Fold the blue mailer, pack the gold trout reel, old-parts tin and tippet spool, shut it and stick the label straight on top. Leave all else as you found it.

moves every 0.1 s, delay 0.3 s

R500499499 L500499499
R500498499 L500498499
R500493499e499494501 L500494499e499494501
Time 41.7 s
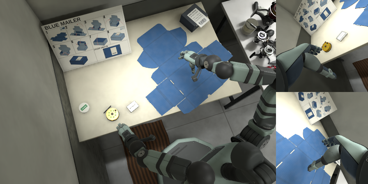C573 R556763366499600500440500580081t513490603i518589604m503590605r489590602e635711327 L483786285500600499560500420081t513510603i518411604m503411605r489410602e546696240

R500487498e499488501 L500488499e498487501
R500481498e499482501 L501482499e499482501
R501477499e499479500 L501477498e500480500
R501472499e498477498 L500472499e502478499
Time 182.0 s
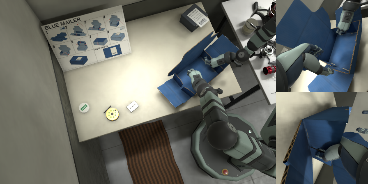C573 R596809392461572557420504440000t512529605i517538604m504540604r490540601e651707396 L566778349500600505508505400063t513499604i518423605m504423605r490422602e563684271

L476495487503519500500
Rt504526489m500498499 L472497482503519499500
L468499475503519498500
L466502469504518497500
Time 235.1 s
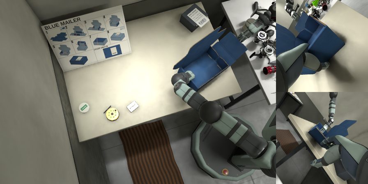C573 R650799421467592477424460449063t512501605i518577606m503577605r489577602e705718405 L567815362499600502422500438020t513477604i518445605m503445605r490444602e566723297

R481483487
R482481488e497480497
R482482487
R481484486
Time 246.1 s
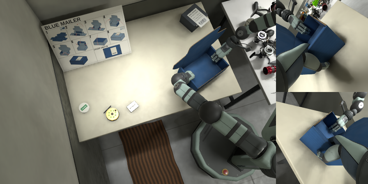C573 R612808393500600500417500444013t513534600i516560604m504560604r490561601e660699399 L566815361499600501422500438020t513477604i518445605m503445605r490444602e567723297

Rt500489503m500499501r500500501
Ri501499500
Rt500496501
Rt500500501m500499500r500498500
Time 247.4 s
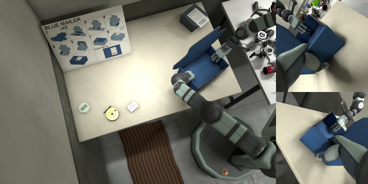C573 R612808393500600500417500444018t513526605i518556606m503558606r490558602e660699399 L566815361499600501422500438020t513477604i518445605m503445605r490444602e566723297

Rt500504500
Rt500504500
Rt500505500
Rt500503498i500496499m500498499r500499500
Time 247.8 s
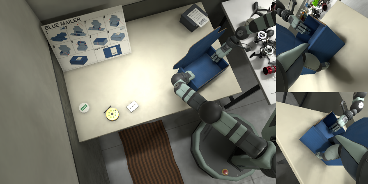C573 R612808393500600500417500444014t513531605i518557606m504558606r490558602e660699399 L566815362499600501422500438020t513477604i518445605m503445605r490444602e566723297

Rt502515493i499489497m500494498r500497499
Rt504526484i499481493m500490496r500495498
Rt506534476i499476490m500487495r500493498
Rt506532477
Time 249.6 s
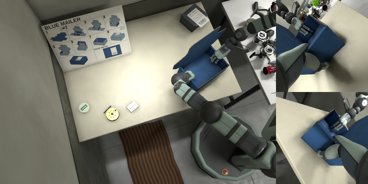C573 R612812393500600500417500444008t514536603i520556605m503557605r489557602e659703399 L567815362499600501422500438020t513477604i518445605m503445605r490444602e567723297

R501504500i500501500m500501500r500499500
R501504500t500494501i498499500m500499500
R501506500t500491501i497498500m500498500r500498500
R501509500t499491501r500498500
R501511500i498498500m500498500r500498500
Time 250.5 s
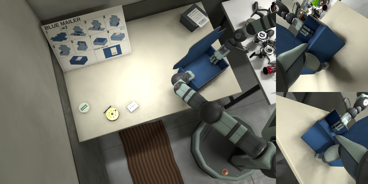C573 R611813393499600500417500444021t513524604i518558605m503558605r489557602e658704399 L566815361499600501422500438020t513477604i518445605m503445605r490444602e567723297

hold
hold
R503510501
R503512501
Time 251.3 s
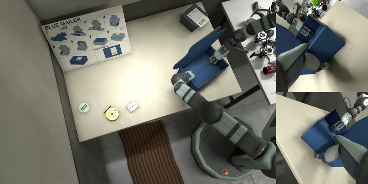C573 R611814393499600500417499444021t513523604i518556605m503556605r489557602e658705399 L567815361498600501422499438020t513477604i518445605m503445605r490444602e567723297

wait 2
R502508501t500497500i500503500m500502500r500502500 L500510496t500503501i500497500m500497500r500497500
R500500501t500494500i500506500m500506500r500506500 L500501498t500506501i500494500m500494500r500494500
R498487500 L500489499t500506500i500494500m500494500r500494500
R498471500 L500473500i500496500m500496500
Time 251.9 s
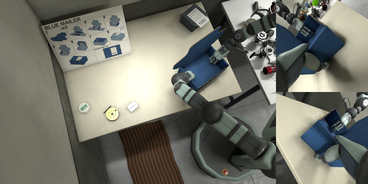C573 R611814393498600500417499444021t513522604i518556605m503556605r489557602e658705399 L567815361499600501422499438020t513477604i518445605m503445605r490444602e567723297

R499456498 L501456500
R501450496 L503448497
R504450493 L505448494
R504455492 L505453492
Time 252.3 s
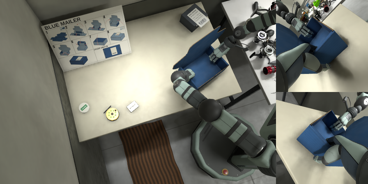C573 R609806394500600500417500444032t512517604i518562605m503562605r489563602e659699398 L566808362499600499422499437032t513483604i518438605m503438605r490438602e566717297

R503473494 L503472494
R501491498 L501491497500500499500
hold
L500501500
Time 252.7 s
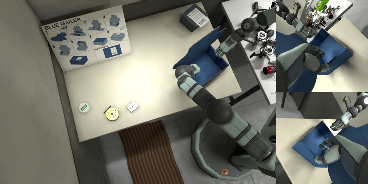C573 R611786391500600500417500444033t512517604i518562605m503562605r489563602e666682392 L567787360499600500422499438033t513483604i518438605m503438605r490438602e567699293

R500500498
hold
R501499497
R502498497 L501500498
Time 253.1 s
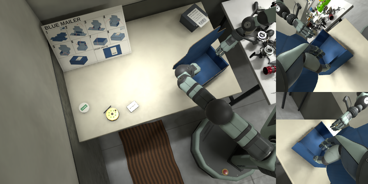C573 R611785392500600500417500444033t512517604i518562605m503562605r489563602e666680392 L567786360500600499422500437033t513483604i518438605m503438605r490438602e567697292

R501499497
hold
hold
hold
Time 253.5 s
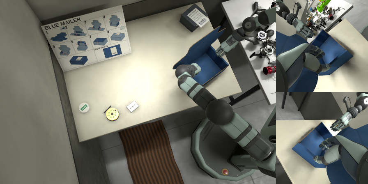C573 R611785391500600500417500444033t512517604i518562605m503562605r489563602e667680391 L568786360500600499422500438033t513483604i518438605m503438605r490438602e567697292

R519498508500508500500 L486499482501492500500t500503500i500497500m500497500r500497500
R536497518500515500500 L471498466501484500500t500507500i500493500m500493500r500493500
R543496520500518500500 L466496459501481500500t500510500i500491500m500491500r500490500
R543496519501519500500 L466496460500482500500t500511500i500489500m500489500r500489500
R543496521501519500500 L465497461500482500500t500511500i500489500m500489500r500489500e487494465
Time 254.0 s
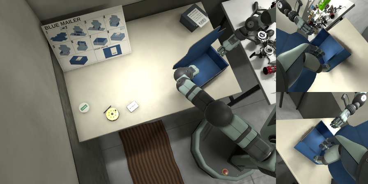C573 R616785394501600499413500450033t512517604i518562605m503562605r489563602e669679392 L563786355500600500427500431036t513485604i518436606m503436606r490436602e566696290

R543497522500518500500 L465498461500482500500t500511500i500489500m500489500r500489500
R543497522500518500500 L465497461500482500500t500511500i500491500m500489500r500491500
R540497519500517500500 L465497461500481500500t500511499i500490499m500489500r500492500
R525498511500511500500e518499497 L466497461500481500500r500493500
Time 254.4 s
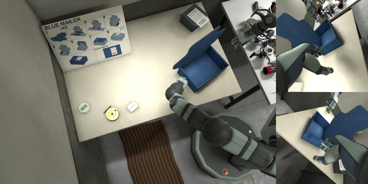C573 R635783403500600500403500476033t512517604i518562605m503562605r489563602e686676392 L548785339500600500449500414062t512498604i518423606m503423606r490422602e560690274

Re507500499 L466497460500482500500
L465497461500482500500
R499499499 L467498464500483500500
L480498477500489500500
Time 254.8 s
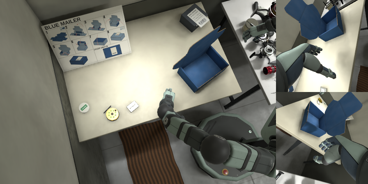C573 R648783410499600499400499496033t512517604i518562605m503562605r489563602e698675390 L533783322500600500474500403081t512510603i518413605m503411606r490411602e557688260

L494499491
hold
hold
hold
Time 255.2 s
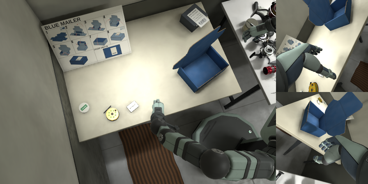C573 R648782410500600500400500496033t512517604i518562605m503562605r489563602e698675390 L522783310500600500494500400081t512510603i518413605m503410606r490410602e557688249

hold
R500499500 L500500499
L500500500
hold
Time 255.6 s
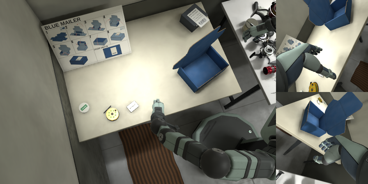C573 R648783410500600499400500496033t512517604i518562605m503562605r489563602e698675390 L522783311500600500494500400081t512510603i518413605m503410606r490410602e557688249

R501500500
hold
hold
B502503497
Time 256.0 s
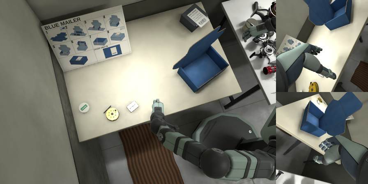C573 R648782410500600499400500496033t512517604i518562605m503562605r489563602e698675390 L522783311500600500494500400081t512510603i518413605m503410606r490410602e556688249

B506511488
B513523475
L497501498 B520534463
R496498497501500499500 B526543454
B530549447
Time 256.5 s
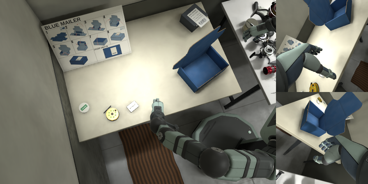C573 R648783410499600499400499497033t512517604i518562605m503562605r489563602e698675389 L521782312500600500492500400081t512510603i518413605m503410606r490410602e554688250

B532552443
B532552442
R502500500 L503498500 B531549445
B527544451
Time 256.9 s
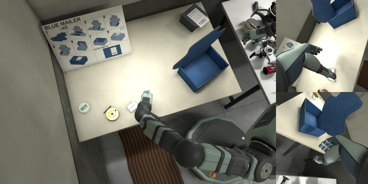C573 R645782404500600500401500510033t512517604i518562605m503562605r489563602e692674377 L506783324500600500479500402081t512510603i518413605m503410606r490410602e532689259

B522536460
B515526472
B508514485
hold
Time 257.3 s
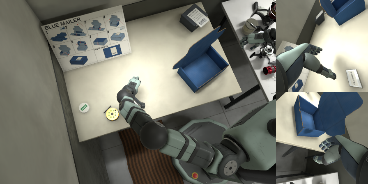C573 R642782398500600500404500526033t512517604i518562605m503562605r489563602e685675364 L492783342500600500464500407081t512510603i518413605m503410606r490410602e507688273

hold
hold
hold
hold
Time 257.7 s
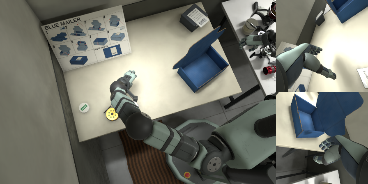C573 R641782396500600500405500532033t512517604i518562605m503562605r489563602e681674359 L488783349500600500458500409081t512510603i518413605m503410606r490410602e499688279

hold
hold
hold
hold
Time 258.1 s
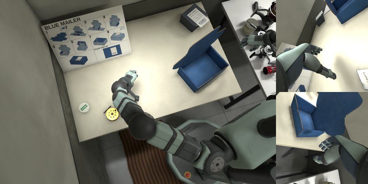C573 R642782397500600500405500532033t512517604i518562605m503562605r489563602e681675359 L488783349500600500459500409081t512510603i518413605m503410606r490410602e499688279

hold
L486506483
L472512467
L466515458
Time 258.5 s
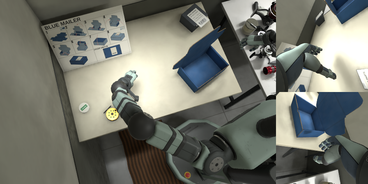C573 R642782396500600500405500531033t512517604i518562605m503562605r489563602e681674359 L488783349500600500459500409081t512510603i518413605m503410606r490410602e499688279

L467514458
L467514459
L468514462
L471514465
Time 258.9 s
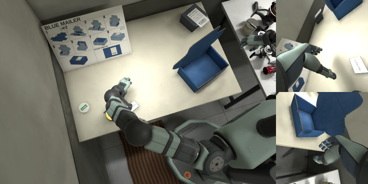C573 R641782397500600500405500532033t512517604i518562605m503562605r489563602e681675359 L479787338500600500459500409081t512510603i518413605m503410606r490410602e495691273

L475517468
L483525478
L491530488
L496521495
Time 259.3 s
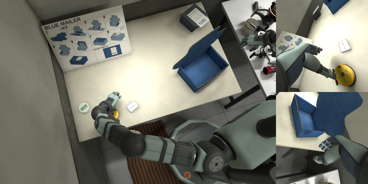C573 R641782396500600500405500532033t512517604i518562605m503562605r489563602e681675359 L465793322500600500458500409081t512510603i518413605m503410606r490410602e491699264

hold
hold
L502498499
L502500499
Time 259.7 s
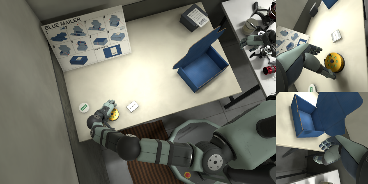C573 R641782396500600500405500532033t512517604i518562605m503562605r489563602e681675359 L459804315500600500459500409081t512510603i518413605m503410606r490410602e488709263

L502505498499501500500
L502511498
L502513498500501501500
L502513498
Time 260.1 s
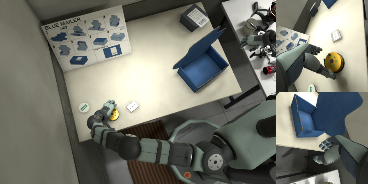C573 R641782396500600500405500532033t512517604i518562605m503562605r489563602e681675359 L460804315500600500459500409081t512510603i518413605m503410606r490410602e488709263

L501513499
L501513499
L501508499
hold
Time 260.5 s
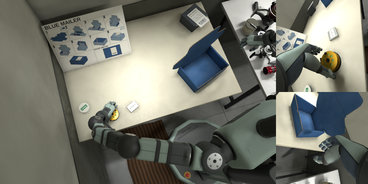C573 R641782396500600500405500532033t512517604i518562605m503562605r489563602e681675359 L460809315500600500457499410081t512510603i518413605m503410606r490410602e488712264

hold
hold
hold
hold
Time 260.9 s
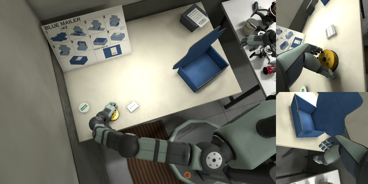C573 R641782396500600500405500532033t512517604i518562605m503562605r489563602e681675359 L460813315500600500457500410081t512510603i518413605m503410606r490410602e488716265

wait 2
Lt500493501i500503500m500504499r500503500
Lt500489501i500507500m500507499r500507500
Lt500487501i500509500m500509500r500509500
Lt500495500i500508499m500510500r500510500
Lt500498500i500502499m500506500r500505500
Lt500501500i500498500m500505500r500505500
Lt500494500i500503500m500501500r500506500
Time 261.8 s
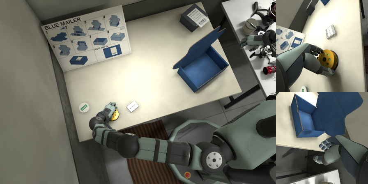C573 R641782396500600500405500532033t512517604i518562605m503562605r489563602e681675359 L460813315500600500457500410068t513500605i518421606m503417605r490417602e488716265

Lt501485500i500508501m500503500
Lt501477499i499513500m500505500
Lt501476499i499514501m500507500
Lt501477498i499515500m501508499r500501500
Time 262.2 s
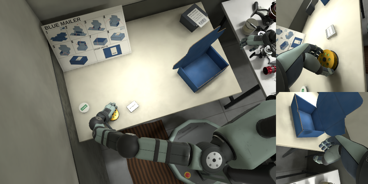C573 R641782396500600500405500532033t512517604i518562605m503562605r489563602e681675359 L460813315500600500457500410064t513499604i518422605m503423605r490426602e488716265

Li500516500
Lr500502500
hold
hold
L502484499
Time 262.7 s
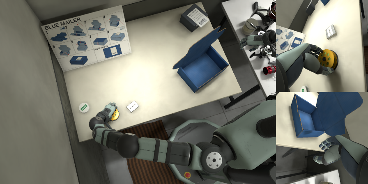C573 R641782396500600500405500532033t512517604i518562605m503562605r489563602e681675359 L460813315500600500457500410061t513497605i518423605m503423605r490428602e487716265

L502469499
L502455500
L504450500
L509452502e509463490
